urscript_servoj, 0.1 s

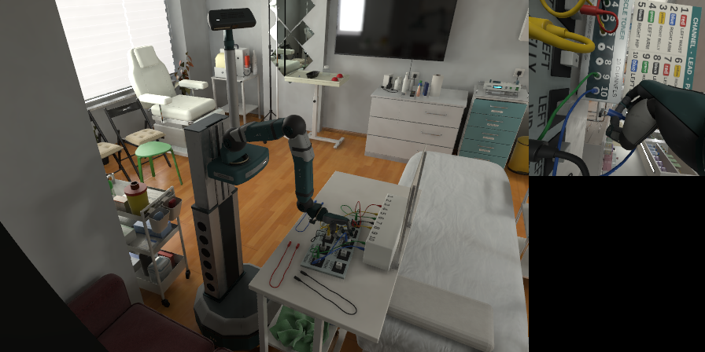R joints 5 62 114 -69 -56, 654 -67 962, 63 -55 -54, 75 61 26, 1, tips 18 36 106, 18 58 107, 7 45 62. Torso joints 798. Base. Camera 936 -1193 1915, -45 74 -49, 86 50 -3
servoj([0.0794, 1.0809, 1.9828, -1.2128, -0.9794])
rq_move(253)
set_thumb([0.018, 0.036, 0.106])
set_index([0.018, 0.058, 0.107])
set_middle([0.007, 0.045, 0.062])
set_torso([0.798])
set_base([0.000, 0.000, 0.0000])

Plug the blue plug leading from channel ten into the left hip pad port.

servoj([0.0614, 1.1522, 1.9571, -1.2853, -1.1383])
rq_move(255)
set_thumb([0.019, 0.041, 0.103])
set_index([0.019, 0.053, 0.105])
set_middle([0.007, 0.045, 0.063])
set_base([0.000, 0.000, 0.0001])
